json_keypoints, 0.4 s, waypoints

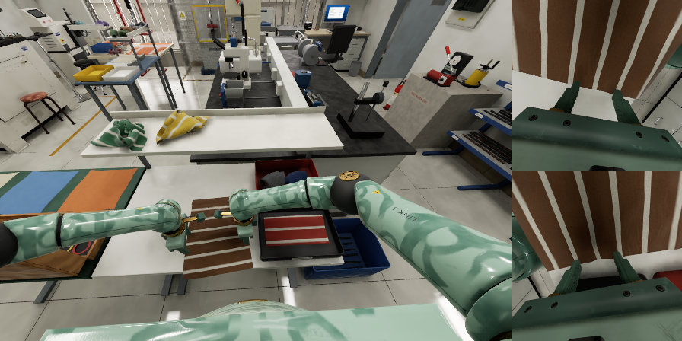R 378 24 36, -1 1 -100, 99 11 -1, 60. L 354 243 34, 0 0 -100, -99 -11 0, 60. Base. Head -3 48. Camera 112 -4 688, 67 -3 -74, -5 -100 0
{"right": {"points": [379.3, 22.7, 156.5, 338.3, 19.9, 36.8, 417.8, 28.3, 36.1]}, "left": {"points": [354.9, 242.8, 154.3, 314.7, 238.4, 34.4, 394.1, 247.2, 34.1]}, "base": [0.0, 0.0, 0.000], "head": [-0.051, 0.836]}

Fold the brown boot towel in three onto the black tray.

{"right": {"points": [378.6, 23.2, 136.5, 337.6, 20.3, 16.9, 417.0, 29.0, 16.1]}, "left": {"points": [353.7, 242.1, 135.0, 313.5, 237.7, 15.1, 392.9, 246.5, 14.8]}, "base": [0.0, -0.2, 0.000], "head": [-0.054, 0.838]}
